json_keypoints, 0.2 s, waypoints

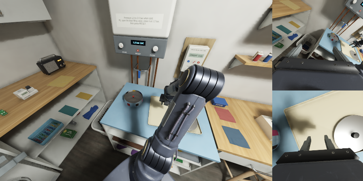R 244 -574 888, 12 -27 -95, -91 -41 0, 47. L 395 231 1088, 58 -70 -41, -61 -71 35, 110. Base. Head -41 41. Camera 34 -56 1488, 56 -50 -66, -66 -75 0
{"right": {"points": [229.4, -541.3, 1002.1, 274.7, -560.1, 887.7, 213.9, -587.2, 887.4]}, "left": {"points": [325.4, 314.8, 1137.4, 355.8, 184.5, 1110.8, 434.6, 277.1, 1064.8]}, "base": [0.0, 0.0, 0.000], "head": [-0.720, 0.721]}

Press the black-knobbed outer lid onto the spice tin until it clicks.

{"right": {"points": [183.0, -558.9, 1000.5, 226.6, -582.9, 885.9, 160.3, -603.9, 886.2]}, "left": {"points": [325.5, 314.8, 1137.3, 356.0, 184.4, 1110.7, 434.8, 277.0, 1064.7]}, "base": [-0.1, 0.0, 0.000], "head": [-0.719, 0.721]}
